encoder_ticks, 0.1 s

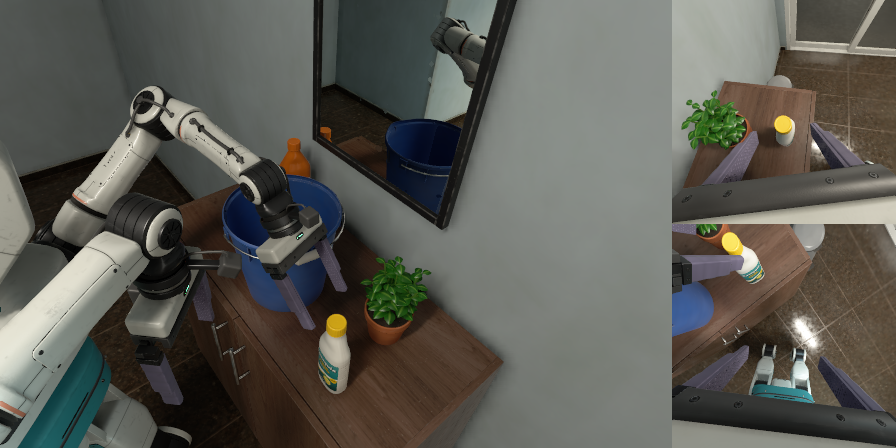R joints 135 4 -96 76 -46 98 -107, 370 36 319, 0 0 -100, 0 -100 0, 128. L joints -34 139 46 98 122 -56 13, 556 200 258, 45 -24 -86, -47 -88 0, 96. Torso joints 326. Camera 597 -281 891, -4 74 -67, 99 10 5
3585,2090,957,2910,1529,3168,831,128,1662,3624,2567,3159,3435,1415,2191,96,326

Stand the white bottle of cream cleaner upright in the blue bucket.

3584,2091,957,2910,1529,3168,831,128,1657,3627,2566,3159,3432,1420,2192,76,326
